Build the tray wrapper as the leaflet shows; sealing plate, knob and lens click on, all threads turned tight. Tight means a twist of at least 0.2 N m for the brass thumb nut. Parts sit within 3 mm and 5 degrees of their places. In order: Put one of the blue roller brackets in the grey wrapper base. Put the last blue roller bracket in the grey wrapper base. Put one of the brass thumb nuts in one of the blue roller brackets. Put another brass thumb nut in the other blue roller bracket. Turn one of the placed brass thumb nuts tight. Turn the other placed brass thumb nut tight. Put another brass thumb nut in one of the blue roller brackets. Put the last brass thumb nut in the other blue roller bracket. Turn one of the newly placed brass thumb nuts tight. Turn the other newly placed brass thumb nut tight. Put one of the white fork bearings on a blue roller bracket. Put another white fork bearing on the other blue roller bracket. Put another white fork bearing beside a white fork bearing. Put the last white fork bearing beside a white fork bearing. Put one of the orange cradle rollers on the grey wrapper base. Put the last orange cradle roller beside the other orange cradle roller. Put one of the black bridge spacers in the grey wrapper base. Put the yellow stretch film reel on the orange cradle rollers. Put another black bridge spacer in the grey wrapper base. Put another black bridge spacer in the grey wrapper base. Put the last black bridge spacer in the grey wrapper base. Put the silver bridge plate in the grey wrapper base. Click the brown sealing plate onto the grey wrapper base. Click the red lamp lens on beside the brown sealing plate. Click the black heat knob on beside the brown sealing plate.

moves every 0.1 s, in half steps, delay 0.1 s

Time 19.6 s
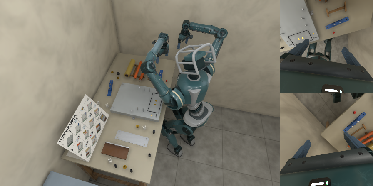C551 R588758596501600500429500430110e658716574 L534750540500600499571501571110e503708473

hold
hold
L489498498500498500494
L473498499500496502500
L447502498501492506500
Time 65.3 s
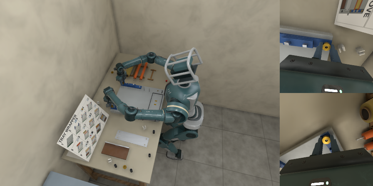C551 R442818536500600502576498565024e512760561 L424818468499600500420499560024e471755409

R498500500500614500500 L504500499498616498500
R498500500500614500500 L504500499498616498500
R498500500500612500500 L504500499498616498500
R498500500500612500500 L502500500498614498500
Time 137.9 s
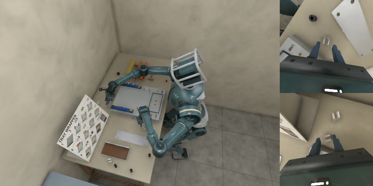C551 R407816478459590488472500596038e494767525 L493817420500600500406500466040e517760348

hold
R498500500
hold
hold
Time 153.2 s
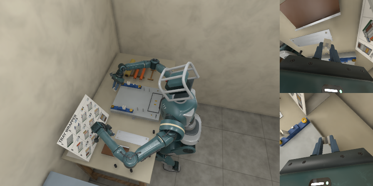C551 R432803509464582456422499563023e525770554 L434803403527593526430500571023e470764337

R602486553494464501500 L509482608502472500500
R605490555494464503500 L509486610502474500500
R602494553493466504500 L509488610502474500500e477486558
R588498546493470504500 L509490608504472499500e477484562
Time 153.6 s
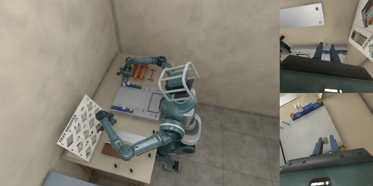C551 R456800522477579444408500539023e542771562 L436800430521592532416500554023e464762349

R573502539494476503500 L509492608504472499500
R550506525496482501500 L509498608504472499500
R527506515498490500500 L507502607506474499500
R511504506 L506504593506478497500
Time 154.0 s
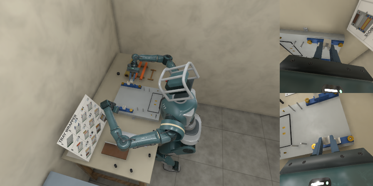C551 R467800527483577438404500526023e550772564 L438799450515591537408500538023e460760364

L506506572504482497500
R500498500 L505506548502486500500
L501504528
L500502510
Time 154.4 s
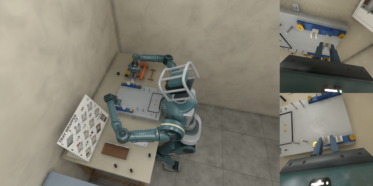C551 R468800528484577438403500526023e551772564 L439800465512590541404500527023e459760372

L500500502502500500500
hold
hold
hold
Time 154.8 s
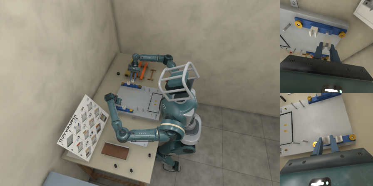C551 R468800528483577438403500526023e551772564 L439800465512590542404500527023e459760372

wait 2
R502518498 L502520498
R502532498500500498500 L503536495
R502536498 L503540495
R502530498 L502530498
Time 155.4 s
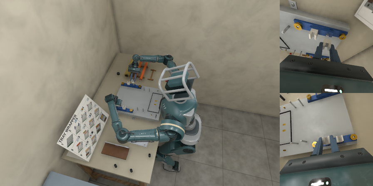C551 R468805527484577438403501526023e551773564 L439805464512590542404500527023e459763371

R502522500 L502524500
R500518500e498498500 L500518500
R500520500e498498500 L500520500
R500522500 L500526498
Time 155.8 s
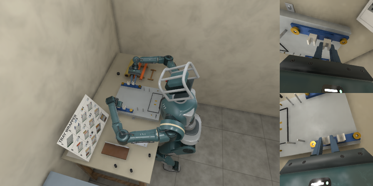C551 R468810527484577438403501526023e552773564 L439809464512590543404500527023e459765370

R500528502 L500534500
R500532502 L500540500
R498536502 L500546498
R498540500 L500550498
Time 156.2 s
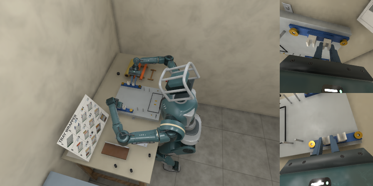C551 R468811527483576438403500526023e552774564 L440811464511589544404499527023e459767370

R498542502 L500550498
hold
hold
L502554498
L500556498
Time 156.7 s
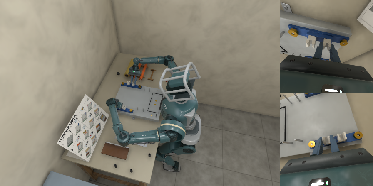C551 R468811527483576437403499526023e552774564 L439811464511589545404498526023e459767370

L500558498
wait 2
L500530498496500499500
L500506500498500500510e499490494
L500500500
R500542502
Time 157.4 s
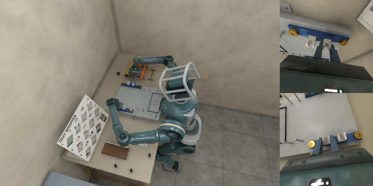C551 R468811527483576437403500526023e552774564 L440811464511589545404498526033e459766369

hold
L496500503
L496496503
L496488503
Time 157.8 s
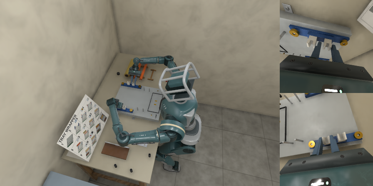C551 R468811527483576437403500526023e552774564 L440810464510589545404498526033e459765369

L496470503
L498456502498500500500
L498470502486500503500
L496494503474500505500
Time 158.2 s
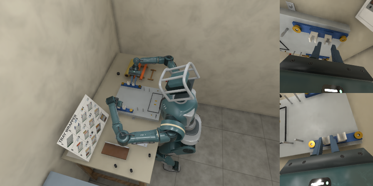C551 R468812527483576437403500526023e552774564 L440803463510589544404497526033e459761371

L497508505469500506500
L496510503467500507500
L496508503467498507500
L496506503467498507500
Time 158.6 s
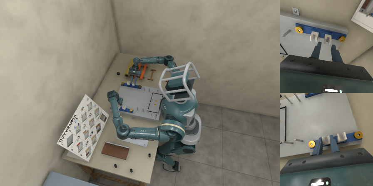C551 R468812527483576437403500526023e552774564 L440804463504598519404499526033e460755382

L498508500467500507500
L498506500471500506500
L496504503482500503500
L496504503492500502500
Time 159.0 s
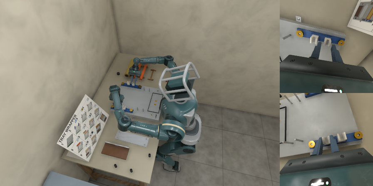C551 R468812527483576437403500526023e552774564 L440804463500600501403500526033e462751392

hold
L496504503500500500476
hold
hold
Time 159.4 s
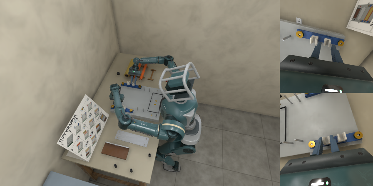C551 R468812527483576437403500526023e552774564 L440804463499600499403500526023e462751392

hold
hold
hold
hold
L497512505
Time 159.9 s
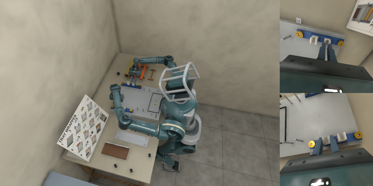C551 R468812527483576437403500526023e552774564 L440804463500600499403500526008e462751392

L497520505
L498528502
L498530502
L496526503
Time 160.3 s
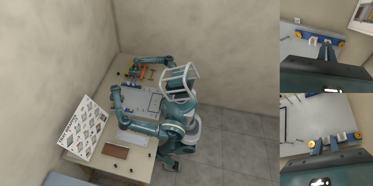C551 R468812527483576437403500526023e552774564 L440808463499600500403499526008e461753392

L496526503
L496532501
L496536501
hold
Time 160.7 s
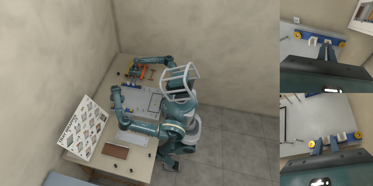C551 R468812527483576437403500526023e552774564 L440808463499600500403499526008e461753392

hold
R500522500502500498500
R500504500500498500510
R500500500498498500500
hold
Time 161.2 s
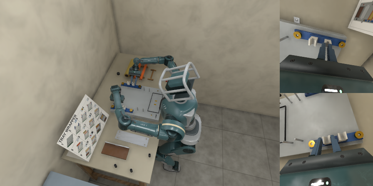C551 R469811527483575437403500525033e553774564 L440808463499600500403500526008e461753392

hold
R496502501 L496536501
R496496501
R496488501
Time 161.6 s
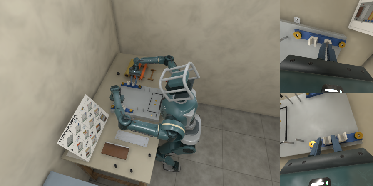C551 R469810527483575436403499525033e553774564 L440808463500600500403500526008e461753392

R496466501
R496452501502500498500
R496468503513500495500
R496496503525500493500
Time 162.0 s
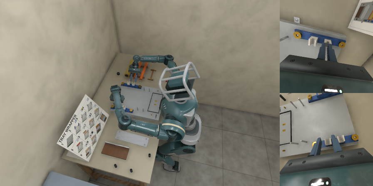C551 R469803527484580442403499525033e551772564 L440808463500600500403500526008e461753392

R496510503531500490500
R496510503531500490500
R496510503531500490500
R497510505531502490500
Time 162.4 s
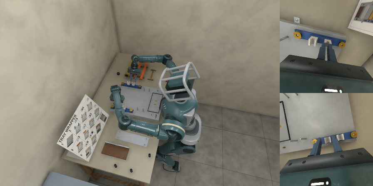C551 R469804527490592462403500525033e547770563 L440808463500600500403500526008e461753392

R496510503531500490500
R496508503531500490500
R496508503531500490500
R497508505531500490500e472484491
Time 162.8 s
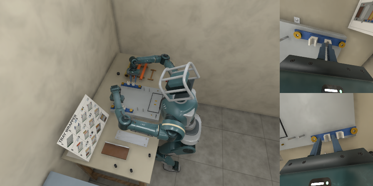C551 R469805528496598481403501526033e540767561 L440808463500600500403500526008e461753392

R497506505531500490500e469484490
R497506505529500490500
R496506503517500495500
hold
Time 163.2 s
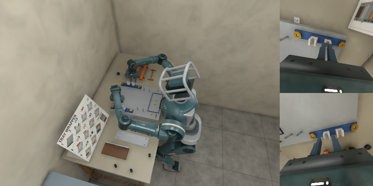C551 R469805528501600500403501526033e535765559 L440808463500600500403500526008e461753392

hold
R496504501500500500476
hold
hold
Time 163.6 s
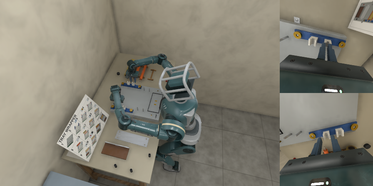C551 R469805528501600501403501526021e535765559 L440808463500600500403500526008e461753392

hold
hold
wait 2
R498512502
R498520502500500498500
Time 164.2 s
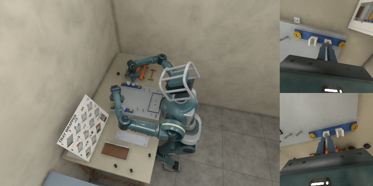C551 R469806528501600501403500526008e535765559 L440808463500600500403500526008e461753392

R496528501
R496530501
R496528503
R498530502
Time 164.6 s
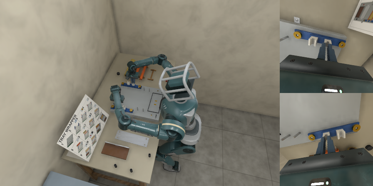C551 R469808528500600501403500526008e535766559 L440808463500600500403500526008e461753392

R498536502
R498540502
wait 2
R498548502
R498554502
hold
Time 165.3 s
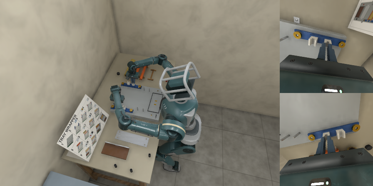C551 R469808528500600501403500526008e535767559 L440808463499600500403499526008e461753392

hold
R498526502498500498500 L498514500
R500500500498500500500 L500496500498500500500
R500490500 L500490500500500502500
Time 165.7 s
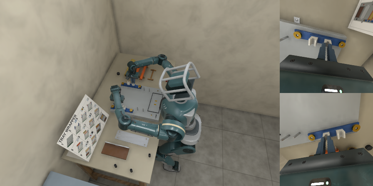C551 R469808528501600500403501526008e536767560 L440808463500600499403500526008e461753392

R500484502500500502536 L500482498502500502526
R502478510 L500472492
R502474522 L501464484500504500500
R505478546 L501462461502508498500
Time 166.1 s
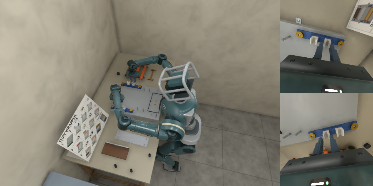C551 R469804531500600500403500526031e536765560 L440802462499600500404499527031e461750389

R509488567 L501466435501510496500
R513498585 L501474412501512496500
R515504597 L503478404503514495500
R514508601 L502482398503516495500
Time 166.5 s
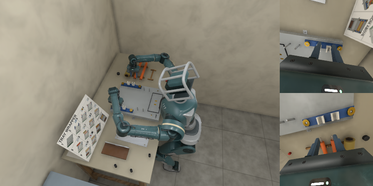C551 R472803551500600500403500526044e543765562 L441795442502600502407501537034e461748372

R514512601 L502488396503516495500
R514514601 L502492396503514495500
R514516601500500500500e517496505 L502494396503514495500e529504407
R514518601 L502496394501514496500
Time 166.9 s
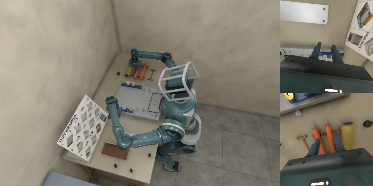C551 R475805570500600499403501526044e548765564 L441793422505600505411502546034e466749350

R513516597 L502498394501514496500
R512516581 L502502396503516495500
R508514564 L504506395503514495500
R506510542 L503508404503512495500
